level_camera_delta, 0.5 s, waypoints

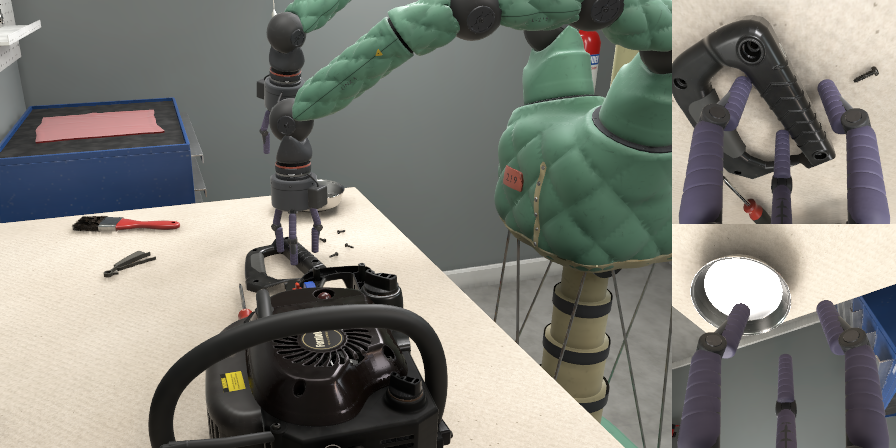R -116 346 1345, -8 97 21, -89 2 -45, 63. L -79 482 1096, 0 100 0, 89 0 45, 62. Camera 504, 0 36 93, 100 1 0

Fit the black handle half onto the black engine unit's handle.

R500500500500500500500 L500500499500500500461
